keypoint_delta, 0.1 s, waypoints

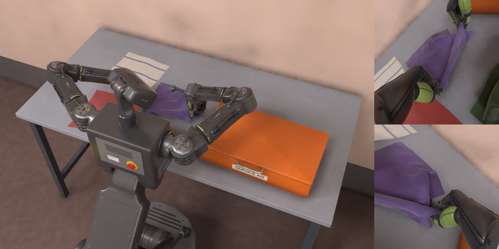R -6 1533 1466, -13 98 -16, 37 20 91, 0, tips 15 37 125, 24 50 126, 3 52 128, -13 47 122, -28 49 110. L -248 1535 1509, -5 97 -23, -75 -19 -63, 0, tips 12 -41 124, 21 -44 124, 4 -54 127, -13 -47 122, -28 -49 109. Base. Camera 1562, -2 74 67, 100 2 0

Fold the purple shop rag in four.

R502459507507504513511502521t503530486i494484492m502489494r500501500l500500500 L502475507509505517509502518t506474488i498510495m501511495r500500500l500500500 B500500500
